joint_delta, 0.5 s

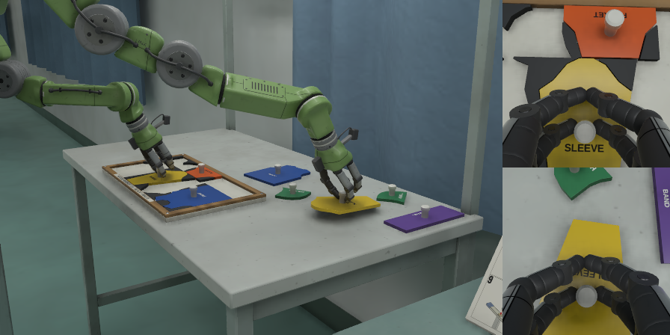R joints 24 39 13 25 31 -61 75, 704 -416 54, 47 1 -88, 3 -100 0, 0, tips 18 -8 146, 18 5 146, -18 15 146, -18 -16 146. L joints -30 -48 62 72 6 -75 145, 420 71 44, 46 0 -89, 1 -100 0, 0, tips 18 6 146, 18 -7 146, -18 -16 146, -18 14 146. Torso joints 802. Base. Camera -160 -1426 491, 49 83 -27, 86 -51 -2

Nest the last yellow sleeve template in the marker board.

R500451543589519401556500t500503499i500497498m500496499r500505498 L500503496496497504499500t500498499i500504498m500506498r500494498 T502 B500500500
